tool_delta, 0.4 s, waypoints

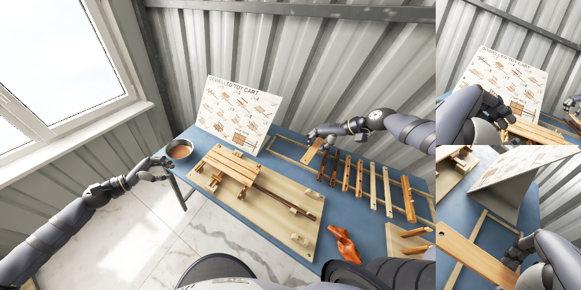R 439 476 446, 1 100 1, -71 -1 70, 27, tips 15 25 124, 23 67 125, 6 67 125, -10 40 59, -21 39 53. L -174 445 294, 95 32 4, -9 38 -92, 20, tips 15 -29 124, 21 -64 126, 4 -64 125, -12 -65 122, -28 -67 110. Base. Camera 579, 0 73 69, 100 0 0

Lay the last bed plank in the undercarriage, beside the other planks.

R570543449499498534486t501511497i499494498m500494498r499502497l500501499 L501500500500500500501t500501501i500501500m500500500r500500500l500500500 B500500500
